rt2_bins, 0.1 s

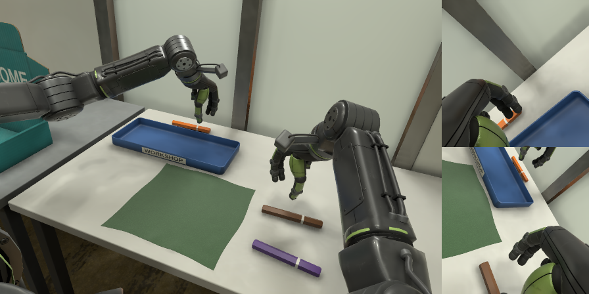R 575 -118 98, 0 0 -100, 46 89 0, 46, tips 15 17 124, 24 78 125, 6 79 125, -10 40 66, -21 39 59. L 662 218 109, 0 0 -100, -96 -28 0, 46, tips 15 -17 124, 23 -78 125, 6 -79 125, -10 -40 66, -21 -39 59. Base. Camera 86 -354 499, 64 56 -52, 68 -73 6

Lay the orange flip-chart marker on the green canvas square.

0 132 132 127 128 128 139 170 129 138 126 128 123 127 128 123 127 128 128 126 128 128 127 135 145 121 128 129 134 169 129 118 126 127 133 127 128 133 127 128 128 127 128 128 127 128 128 128
